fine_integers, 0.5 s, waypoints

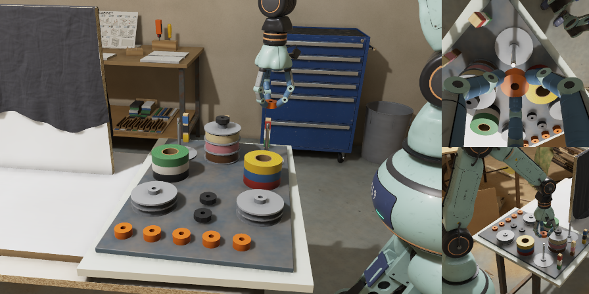R 347 -176 245, 0 0 -100, -27 96 0, 29, tips 0 -22 146, 19 11 146, -20 12 146. Base. Camera 411 840 554, 6 -91 -41, -100 -7 2
34687,-17577,24504,4234,-31084,-10,2863,0,-2239,14620,1894,1082,14637,-1951,1168,14587,0,0,0

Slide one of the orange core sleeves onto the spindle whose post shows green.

34801,-17718,22347,4230,-31087,0,1391,0,-1229,14196,600,280,14039,-848,378,13992,-1,-1,0
